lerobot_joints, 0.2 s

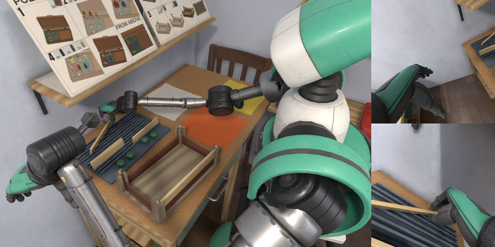R joints 56 7 -35 52 -5 -55 47, 736 -150 880, 24 -7 -97, 94 -25 25, 4, tips 10 35 125, 20 51 123, 4 58 126, -13 77 121, -27 79 110. L joints 48 41 -6 108 43 -106 17, 522 321 1111, 0 0 -100, -100 0 0, 96, tips 15 12 123, 21 -106 124, 4 -106 125, -13 -107 122, -28 -104 102. Torso joints 284. Base. Camera 146 525 1585, 25 -72 -65, -94 -33 0
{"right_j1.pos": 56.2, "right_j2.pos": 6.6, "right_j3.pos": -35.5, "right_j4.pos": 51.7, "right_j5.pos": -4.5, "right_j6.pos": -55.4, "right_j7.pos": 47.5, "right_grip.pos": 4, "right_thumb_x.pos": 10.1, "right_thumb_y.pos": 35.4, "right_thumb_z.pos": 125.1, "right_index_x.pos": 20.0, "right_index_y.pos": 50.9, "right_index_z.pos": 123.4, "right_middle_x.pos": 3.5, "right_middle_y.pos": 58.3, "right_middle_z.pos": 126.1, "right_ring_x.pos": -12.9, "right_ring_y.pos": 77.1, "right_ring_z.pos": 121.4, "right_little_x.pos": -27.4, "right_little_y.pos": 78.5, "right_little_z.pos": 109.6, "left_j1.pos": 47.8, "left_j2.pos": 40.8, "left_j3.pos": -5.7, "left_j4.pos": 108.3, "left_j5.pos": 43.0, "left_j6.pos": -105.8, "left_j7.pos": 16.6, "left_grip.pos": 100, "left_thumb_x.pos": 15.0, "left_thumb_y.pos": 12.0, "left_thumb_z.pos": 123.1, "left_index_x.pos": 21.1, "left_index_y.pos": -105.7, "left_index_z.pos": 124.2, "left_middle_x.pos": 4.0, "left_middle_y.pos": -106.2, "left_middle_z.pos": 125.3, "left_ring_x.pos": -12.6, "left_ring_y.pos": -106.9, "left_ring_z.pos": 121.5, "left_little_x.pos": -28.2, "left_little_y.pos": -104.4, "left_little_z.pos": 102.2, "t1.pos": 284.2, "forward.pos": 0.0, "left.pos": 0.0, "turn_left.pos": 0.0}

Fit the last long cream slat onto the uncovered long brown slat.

{"right_j1.pos": 53.8, "right_j2.pos": 8.0, "right_j3.pos": -35.3, "right_j4.pos": 58.2, "right_j5.pos": -4.4, "right_j6.pos": -59.3, "right_j7.pos": 47.2, "right_grip.pos": 0, "right_thumb_x.pos": 16.7, "right_thumb_y.pos": 46.9, "right_thumb_z.pos": 121.6, "right_index_x.pos": 21.1, "right_index_y.pos": 46.5, "right_index_z.pos": 121.4, "right_middle_x.pos": 4.6, "right_middle_y.pos": 54.7, "right_middle_z.pos": 123.5, "right_ring_x.pos": -12.8, "right_ring_y.pos": 76.9, "right_ring_z.pos": 121.4, "right_little_x.pos": -27.4, "right_little_y.pos": 78.7, "right_little_z.pos": 109.5, "left_j1.pos": 47.8, "left_j2.pos": 40.8, "left_j3.pos": -5.7, "left_j4.pos": 108.3, "left_j5.pos": 43.0, "left_j6.pos": -105.8, "left_j7.pos": 16.6, "left_grip.pos": 100, "left_thumb_x.pos": 15.0, "left_thumb_y.pos": 12.0, "left_thumb_z.pos": 123.1, "left_index_x.pos": 21.1, "left_index_y.pos": -105.7, "left_index_z.pos": 124.2, "left_middle_x.pos": 4.0, "left_middle_y.pos": -106.2, "left_middle_z.pos": 125.3, "left_ring_x.pos": -12.6, "left_ring_y.pos": -106.9, "left_ring_z.pos": 121.5, "left_little_x.pos": -28.2, "left_little_y.pos": -104.4, "left_little_z.pos": 102.2, "t1.pos": 284.3, "forward.pos": 0.2, "left.pos": -0.1, "turn_left.pos": 0.0}
